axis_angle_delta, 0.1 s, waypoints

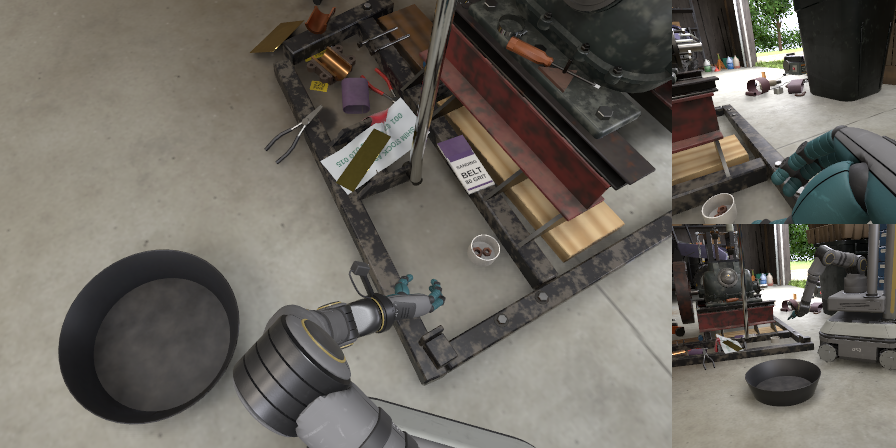R 453 92 235, 79 -11 -60, -8 -99 9, 32, tips 13 17 105, 18 61 105, 3 61 105. Camera 90 177 1084, 46 10 -88, 26 -97 2

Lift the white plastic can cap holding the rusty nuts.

position: 4.8 -4.1 -2.2; rotation: -0.02 0.62 0.78 9.1; gripper: 3.2; thumb: 0.0 0.0 0.0; index: 0.0 0.0 0.0; middle: 0.0 0.0 0.0
